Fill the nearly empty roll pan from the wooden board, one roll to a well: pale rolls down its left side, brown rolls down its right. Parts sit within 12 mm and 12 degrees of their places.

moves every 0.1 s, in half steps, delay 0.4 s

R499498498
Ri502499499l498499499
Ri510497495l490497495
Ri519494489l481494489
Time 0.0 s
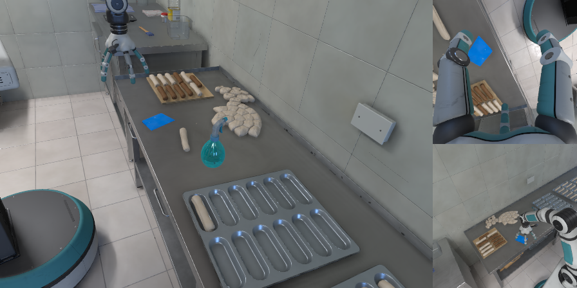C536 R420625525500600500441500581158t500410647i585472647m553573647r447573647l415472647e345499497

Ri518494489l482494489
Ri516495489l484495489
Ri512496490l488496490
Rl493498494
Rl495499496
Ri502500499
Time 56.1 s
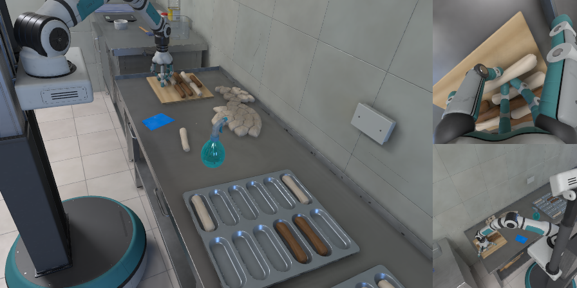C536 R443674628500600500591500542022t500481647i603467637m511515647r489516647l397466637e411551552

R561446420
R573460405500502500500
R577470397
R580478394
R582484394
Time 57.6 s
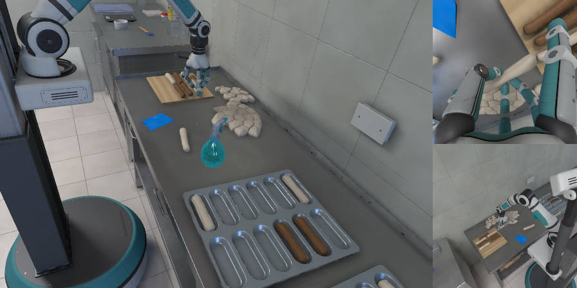C536 R495652561500600500592500540021t500481647i600468640m511515647r489515647l401468639e433523515

R576496391500502498500
R577496389
R573498386
R571498386
R569496385
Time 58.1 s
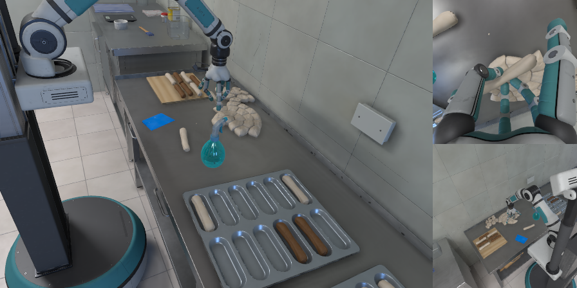C536 R516652533500600500592500540021t500481647i600468640m511515647r489515647l401468639e442525501

R567496385498502500500
R564498384
R560498383i500500499m499496498r501496498
R556498380
R555496378
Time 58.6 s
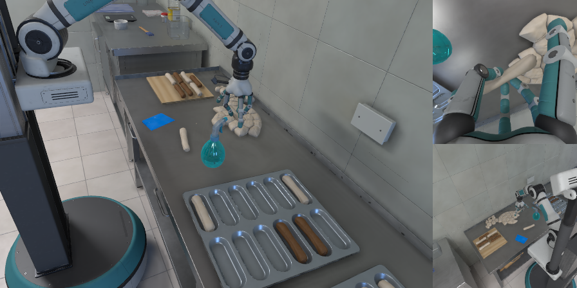C536 R536651502500600500592500539021t500481647i600468640m511515647r489515647l401468639e452532487

R551498377
R545498375
R537498373
R527496373
R505500371499502498500
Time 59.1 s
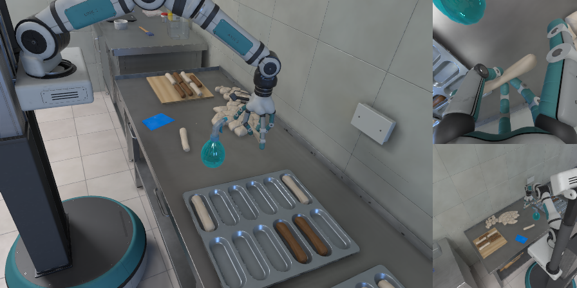C536 R551651470500600500592500539021t500481647i599468639m511515647r489515647l401468639e459544472

R484504372
R473518384
R471534402
R476550430
R484554457
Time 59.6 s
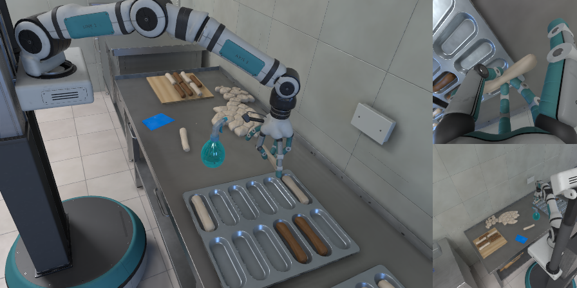C536 R556652436501600500592499538021t500481647i600468639m511515647r489515647l401468639e461555456

R490548481
R495534495500502500500
R498518500
hold
hold
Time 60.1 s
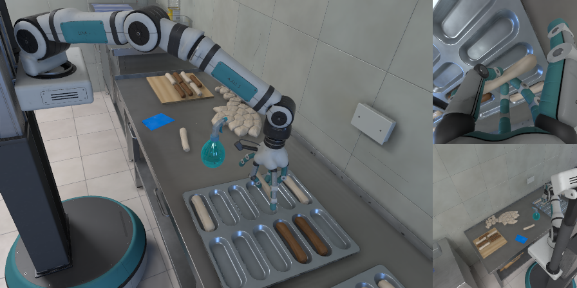C536 R551663419501600500592499538021t500481647i600468639m511515647r489515647l401468639e460561448

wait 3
R497496503
hold
R497496503
hold
hold
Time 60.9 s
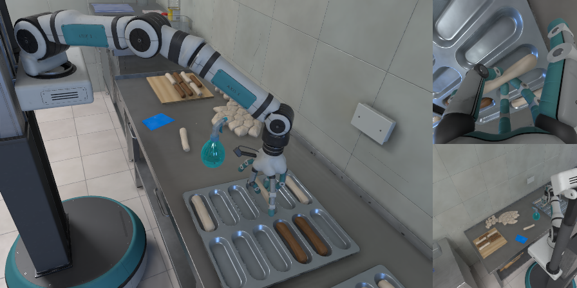C536 R551667418500600500593500537021t500481647i600468639m511515647r489515647l401468639e461565447

hold
R500518502
R500540502
R499540504500498500500
R500524502
R498510501
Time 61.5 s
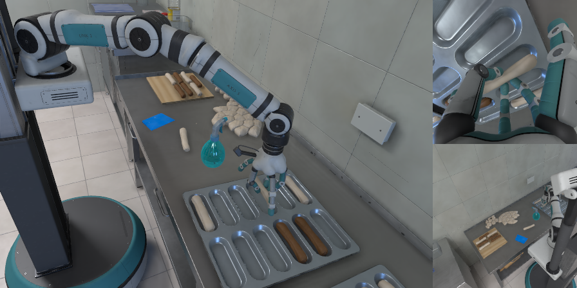C536 R551668419501600500593499537021t500481647i600468639m511515647r489515647l401468639e461566448

hold
Rt500506497i499500501m498497498r501497499
hold
Rt500505498i500500501m499498499r501498499
Rt500501500i500500499m500499500r500499500
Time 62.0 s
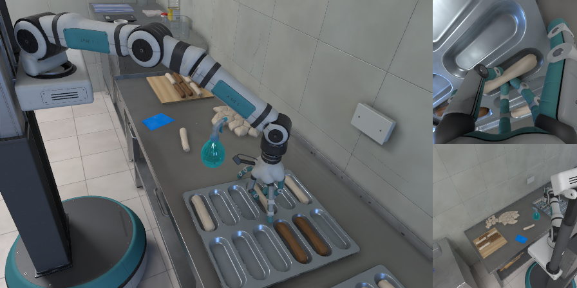C536 R551675419500600500592500538021t500481647i600468639m511515647r489515647l401468639e462571448

Rt500499500i500500499m501500500r500500499
Rt500499500
Rt500499500m501501500r499501500
Rt500499500r499501500
Rt500497499i505499498m502503500r498503500l496499497
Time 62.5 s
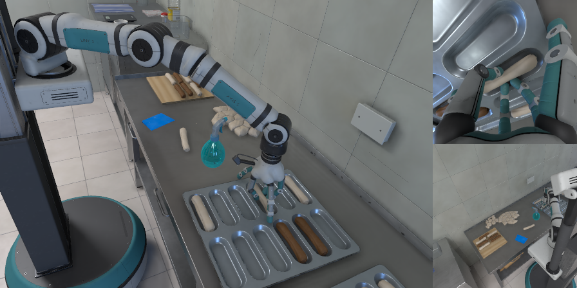C536 R551675419500600500592500538023t500481648i599468639m511516647r488516647l401468639e462571448

Ri506498497l492497495
Ri507498495l491497493
Ri508497494l491497493
hold
Rl498499498
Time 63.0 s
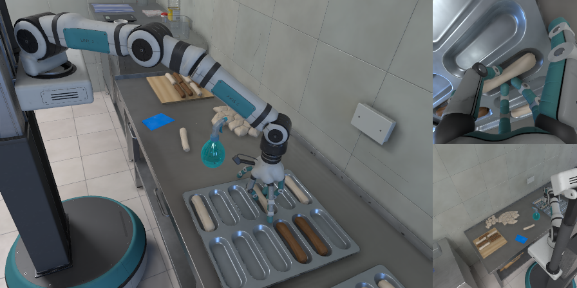C536 R551675419500600500592500538028t500478647i603467637m513518647r487518647l397467637e462571448

Rl498499498
Ri501499499l498499498
hold
R498494501t500498500m501501500r499501500
R498478501i501500499l496499496
R500458502t500499500i501500499
R501436511
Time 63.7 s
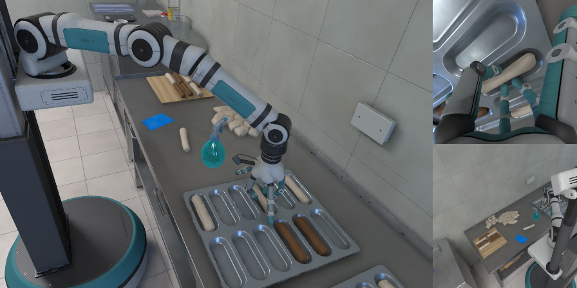C536 R551675419500600500592500538029t500478646i611464631m513518646r487518646l392465633e462571448

R506422524i502500498
R516418553
R527426583i503499497
R533448609
R533472624
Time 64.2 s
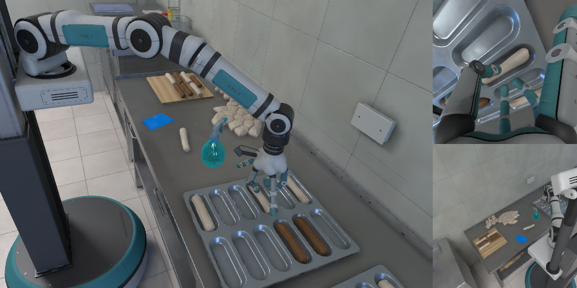C536 R552663421501600500592499538031t500476646i611464631m514519646r486519646l391465633e461562449

R513490633
R487496635500498500500
R467496634
R455498631
R448498627
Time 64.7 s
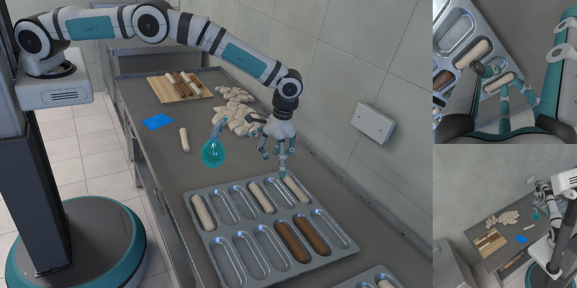C536 R560652450500600500592500538031t500476646i612464630m514519646r486519646l391465633e463558463

R442498626
R438498625
R437498622
R434498620502498500500
R430498619
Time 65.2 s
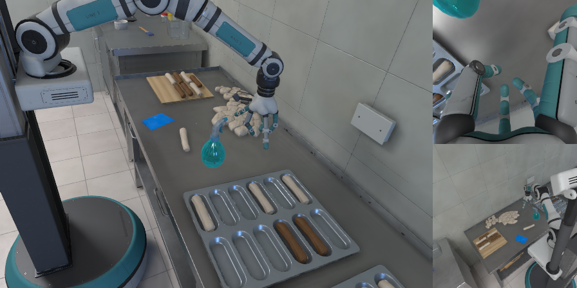C536 R548652485501600499592500539031t500476646i612464630m514519646r486519646l391465633e458542479

R428498616
R427498614
R421498612
R417498609
R418498608500498500500
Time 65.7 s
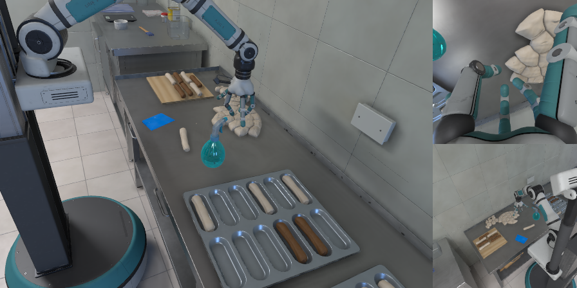C536 R533652514501600500592499540031t500476646i612464630m514519646r486519646l391465633e451533492

R416500607
R414500607
R413502604
R413504604
R415506605501498502500
